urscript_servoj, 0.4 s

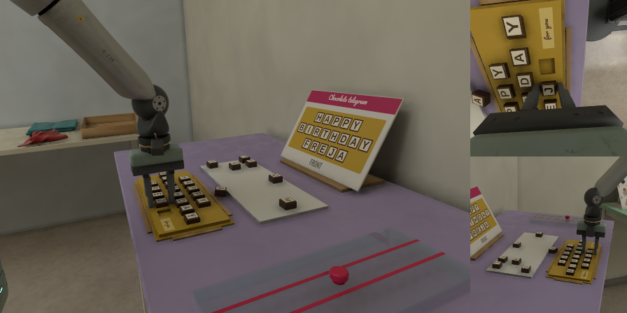R joints -57 34 -23 109 20 41 112, 423 306 24, 0 0 -100, -100 0 0, 37. Torso joints 512. Camera 325 -421 322, 35 90 -27, 93 -38 -4
servoj([-0.9928, 0.6005, -0.4020, 1.8985, 0.3417, 0.7130, 1.9626])
rq_move(170)
set_torso([0.512])

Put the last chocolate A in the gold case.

servoj([-1.0005, 0.5814, -0.4114, 1.8961, 0.3312, 0.7334, 1.9707])
rq_move(172)
